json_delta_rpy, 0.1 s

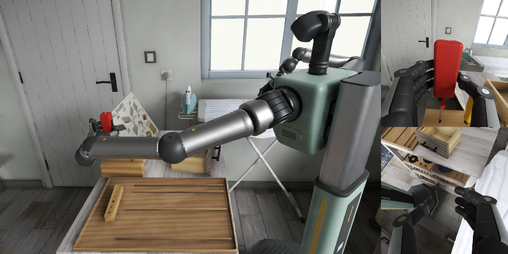R 428 -247 237, 9 64 -77, 98 -19 -4, 42, tips 0 -31 145, 23 29 147, 0 29 146, -23 29 147. L 643 595 248, 76 -65 0, -65 -76 1, 35, tips 0 28 145, 23 -25 146, 0 -25 146, -23 -25 146. Base. Camera -394 945 725, 71 -56 -42, -62 -78 -2

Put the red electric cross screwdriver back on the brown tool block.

{"left": {"position": {"x": 1.5, "y": -1.6, "z": -3.7}, "grip": 0.16}}
